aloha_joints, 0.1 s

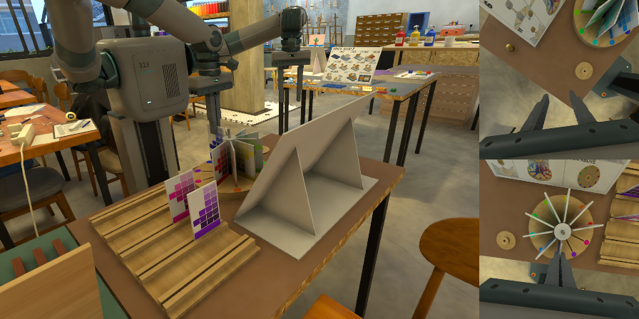R joints 126 16 -117 120 -66 62 90, 457 -28 155, 0 -1 -100, -1 -100 1, 3. L joints 121 56 -110 119 -73 87 14, 503 304 190, 0 0 -100, -72 -70 0, 52. Torso joints 617. Base. Camera 1090 -546 431, -65 63 -43, 71 70 -6
[2.110, 0.981, -1.923, 2.086, -1.269, 1.521, 0.246, 0.41, 2.192, 0.278, -2.044, 2.099, -1.144, 1.077, 1.574, 0.02, 0.617, 0.000, 0.000, 0.000]

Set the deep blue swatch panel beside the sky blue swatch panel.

[2.110, 0.981, -1.923, 2.085, -1.269, 1.521, 0.246, 0.41, 2.189, 0.277, -2.047, 2.101, -1.150, 1.073, 1.577, 0.00, 0.617, 0.000, 0.000, 0.000]
